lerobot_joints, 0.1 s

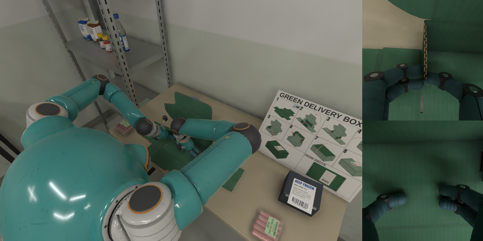R joints 92 31 -97 101 -112 68 5, 418 -14 784, 17 -1 -98, 2 -100 1, 46, tips 0 -32 130, 12 31 130, -12 31 130. L joints 78 50 -93 126 -155 81 18, 440 119 815, 61 1 -80, 1 -100 0, 0, tips 0 10 130, 12 -6 130, -12 -5 130. Torso joints 469. Base. Camera -14 -390 1573, 53 49 -70, 63 -78 -7
{"right_j1.pos": 92.0, "right_j2.pos": 31.3, "right_j3.pos": -96.5, "right_j4.pos": 101.4, "right_j5.pos": -111.8, "right_j6.pos": 67.8, "right_j7.pos": 5.2, "right_grip.pos": 37, "right_thumb_x.pos": 0.0, "right_thumb_y.pos": -32.2, "right_thumb_z.pos": 129.9, "right_index_x.pos": 11.5, "right_index_y.pos": 31.1, "right_index_z.pos": 130.3, "right_middle_x.pos": -11.5, "right_middle_y.pos": 31.3, "right_middle_z.pos": 129.7, "left_j1.pos": 77.8, "left_j2.pos": 49.7, "left_j3.pos": -93.2, "left_j4.pos": 125.8, "left_j5.pos": -154.8, "left_j6.pos": 81.0, "left_j7.pos": 17.5, "left_grip.pos": 0, "left_thumb_x.pos": 0.0, "left_thumb_y.pos": 10.5, "left_thumb_z.pos": 130.3, "left_index_x.pos": 11.5, "left_index_y.pos": -5.8, "left_index_z.pos": 130.3, "left_middle_x.pos": -11.5, "left_middle_y.pos": -4.9, "left_middle_z.pos": 130.1, "t1.pos": 469.4, "forward.pos": 0.0, "left.pos": 0.0, "turn_left.pos": 0.0}

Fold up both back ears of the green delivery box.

{"right_j1.pos": 90.7, "right_j2.pos": 31.1, "right_j3.pos": -97.3, "right_j4.pos": 100.8, "right_j5.pos": -113.9, "right_j6.pos": 66.0, "right_j7.pos": 5.8, "right_grip.pos": 37, "right_thumb_x.pos": 0.0, "right_thumb_y.pos": -32.8, "right_thumb_z.pos": 131.1, "right_index_x.pos": 11.5, "right_index_y.pos": 31.4, "right_index_z.pos": 130.5, "right_middle_x.pos": -11.5, "right_middle_y.pos": 29.6, "right_middle_z.pos": 137.7, "left_j1.pos": 81.6, "left_j2.pos": 51.3, "left_j3.pos": -90.2, "left_j4.pos": 122.6, "left_j5.pos": -143.7, "left_j6.pos": 77.0, "left_j7.pos": 11.7, "left_grip.pos": 0, "left_thumb_x.pos": 0.0, "left_thumb_y.pos": 5.3, "left_thumb_z.pos": 127.1, "left_index_x.pos": 11.5, "left_index_y.pos": 0.3, "left_index_z.pos": 127.5, "left_middle_x.pos": -11.5, "left_middle_y.pos": -0.8, "left_middle_z.pos": 127.5, "t1.pos": 468.3, "forward.pos": 0.0, "left.pos": 0.0, "turn_left.pos": 0.0}
